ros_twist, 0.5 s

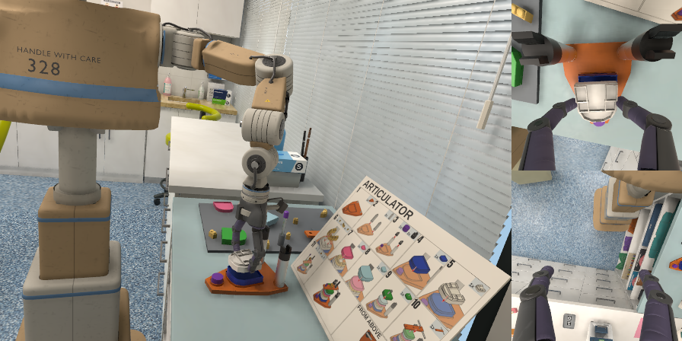R 286 -197 424, 0 0 -100, 0 100 0, 126, tips 0 -74 146, 0 74 147. L 423 385 65, -1 0 -100, 99 17 -1, 56, tips 0 37 146, 0 -36 147. Base. Camera 1106 102 509, -88 36 -30, 33 93 15

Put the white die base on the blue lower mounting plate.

right_twist: {linear: {x: -0.001, y: 0.000, z: 0.000}, angular: {x: 0.00, y: 0.00, z: 0.00}}
right_gripper: {position: 0.126}
right_thumb: {thumb_x: 0.000, thumb_y: 0.000, thumb_z: 0.000}
right_index: {index_x: 0.000, index_y: 0.000, index_z: 0.000}
left_twist: {linear: {x: 0.003, y: 0.001, z: -0.006}, angular: {x: -0.01, y: -0.01, z: 0.00}}
left_gripper: {position: 0.041}
left_thumb: {thumb_x: 0.000, thumb_y: 0.000, thumb_z: 0.000}
left_index: {index_x: 0.000, index_y: 0.000, index_z: 0.000}
cmd_vel: {linear: {x: 0.000, y: 0.000}, angular: {z: 0.000}}
